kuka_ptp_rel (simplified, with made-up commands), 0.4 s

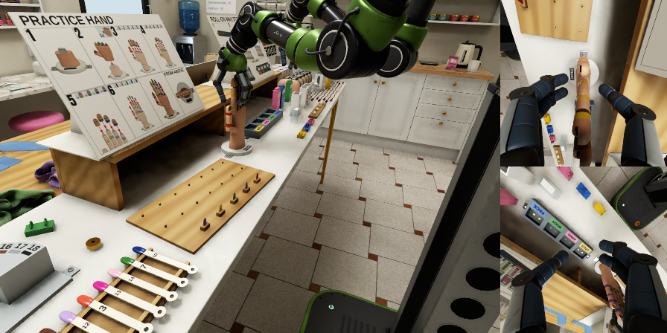R joints 17 5 119 -15 -87 -160, 493 -378 271, 0 0 -100, -75 66 0, 45, tips 0 -31 146, 12 31 147, -12 31 147. L joints -36 23 79 -21 -68 -146, 580 -91 189, 0 0 -100, 100 -7 0, 45, tips 0 31 145, 12 -31 146, -12 -31 146. Torso joints 814. Base. Camera 171 727 433, 34 -82 -46, -92 -40 4

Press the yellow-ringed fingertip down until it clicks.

R: GRIP(44.9)
L: PTP_REL {A1 -0.17, A2 -0.19, A3 -2.67, A4 -1.59, A5 1.73, A6 3.12}
L: GRIP(44.7)
